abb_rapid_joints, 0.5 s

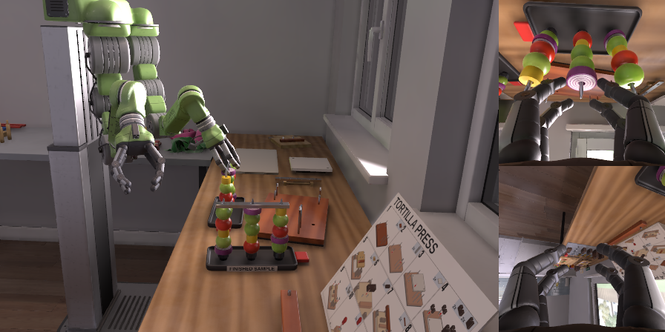R joints 63 -23 50 109 139 114 56, 273 -609 247, 26 -64 -72, 93 38 0, 44, tips 18 -30 147, 18 30 147, -18 30 146, -18 -30 147. L joints -57 19 20 83 108 128 91, 465 -197 171, 53 -1 -85, 1 100 0, 45, tips 19 30 147, 18 -31 147, -18 -21 145, -18 21 145. Torso joints 733. Base. Camera 537 -1549 585, -1 96 -29, 100 2 2
T_ROB_R: MoveAbsJ [62.9,-22.7,50.2,109.4,138.8,114.1,55.7], vmax, fine, tool0;
T_ROB_R: g_MoveTo 44.1;
T_ROB_R: Set_thumb [18.1,-30.2,146.7];
T_ROB_R: Set_index [18.4,30.0,146.7];
T_ROB_R: Set_middle [-18.4,29.6,146.4];
T_ROB_R: Set_ring [-18.4,-30.1,146.9];
T_ROB_L: MoveAbsJ [-57.3,18.7,20.4,83.4,107.7,127.6,90.9], vmax, fine, tool0;
T_ROB_L: g_MoveTo 45.0;
T_ROB_L: Set_thumb [18.5,29.9,147.0];
T_ROB_L: Set_index [18.4,-31.2,147.2];
T_ROB_L: Set_middle [-18.4,-20.8,144.7];
T_ROB_L: Set_ring [-18.4,20.6,144.7];
Set_torso [732.5];
Set_base [0.0,0.0,0.0];

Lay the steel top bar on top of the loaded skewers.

T_ROB_R: MoveAbsJ [62.9,-22.7,50.2,109.5,138.8,114.1,55.7], vmax, fine, tool0;
T_ROB_R: g_MoveTo 44.3;
T_ROB_R: Set_thumb [18.1,-30.2,146.6];
T_ROB_R: Set_index [18.4,29.5,146.6];
T_ROB_R: Set_middle [-18.4,29.6,146.3];
T_ROB_R: Set_ring [-18.4,-30.1,146.8];
T_ROB_L: MoveAbsJ [-55.6,17.0,27.3,85.0,101.2,137.1,80.0], vmax, fine, tool0;
T_ROB_L: g_MoveTo 56.8;
T_ROB_L: Set_thumb [18.5,36.5,147.0];
T_ROB_L: Set_index [18.4,-36.6,146.8];
T_ROB_L: Set_middle [-18.4,-34.9,146.3];
T_ROB_L: Set_ring [-18.4,34.7,146.3];
